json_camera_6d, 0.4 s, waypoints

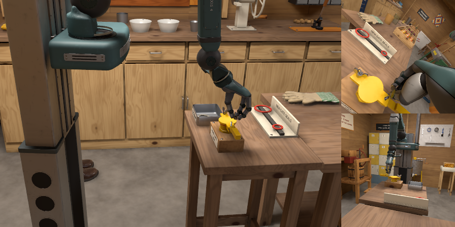R 226 4 1262, -3 91 42, 99 -2 10, 4, tips 15 35 124, 22 53 126, 4 56 125. Base. Camera 667, 3 -91 -42
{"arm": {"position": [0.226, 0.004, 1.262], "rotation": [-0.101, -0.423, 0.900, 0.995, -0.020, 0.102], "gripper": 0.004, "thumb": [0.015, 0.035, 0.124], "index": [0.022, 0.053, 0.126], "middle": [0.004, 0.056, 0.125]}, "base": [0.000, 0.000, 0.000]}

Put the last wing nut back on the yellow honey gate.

{"arm": {"position": [0.211, 0.007, 1.263], "rotation": [-0.102, -0.423, 0.900, 0.994, -0.019, 0.104], "gripper": 0.000, "thumb": [0.015, 0.043, 0.122], "index": [0.021, 0.048, 0.124], "middle": [0.004, 0.050, 0.123]}, "base": [0.000, 0.000, 0.000]}
